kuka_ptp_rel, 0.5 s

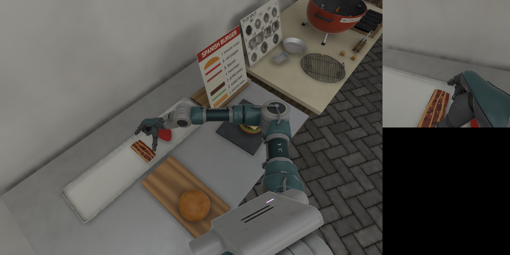R joints 79 56 -93 97 82 -30 49, 603 -108 57, -5 57 -82, 100 9 0, 70, tips 15 -13 123, 16 101 125, 6 44 74, -10 40 66, -21 39 60. Torso joints 676. Base. Camera 127 94 878, 40 -40 -83, -66 -75 4

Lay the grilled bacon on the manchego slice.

PTP_REL {A1 -2.00, A2 -1.57, A3 -0.33, A4 -1.30, A5 -1.45, A6 1.74, A7 0.16}
GRIP(70.3)
